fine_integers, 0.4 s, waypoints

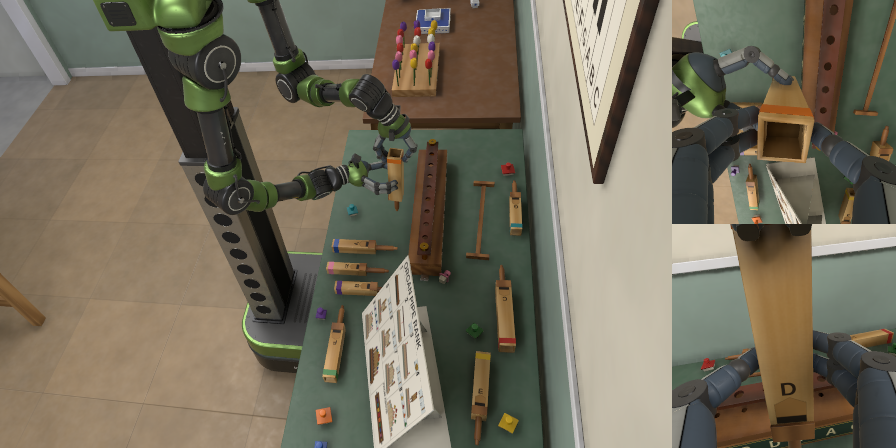R 435 -15 234, 99 -13 -5, -13 -99 -2, 33, tips 0 -24 144, 12 26 146, -12 26 146. L 444 -20 330, -5 3 -100, 99 -10 -5, 40, tips 0 29 145, 12 -28 146, -12 -28 147. Base. Camera 634 -1222 1481, -21 62 -76, 98 16 -14
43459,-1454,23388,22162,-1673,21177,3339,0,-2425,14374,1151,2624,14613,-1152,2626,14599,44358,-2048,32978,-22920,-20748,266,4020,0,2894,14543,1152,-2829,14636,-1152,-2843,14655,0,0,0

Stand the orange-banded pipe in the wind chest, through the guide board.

43457,-1460,23399,22160,-1675,21178,1850,0,294,13263,1151,41,13627,-1151,39,13702,44403,-2102,32765,-22932,-20752,256,1881,0,-458,13012,1151,-160,13716,-1151,-167,13734,-14,-1,1
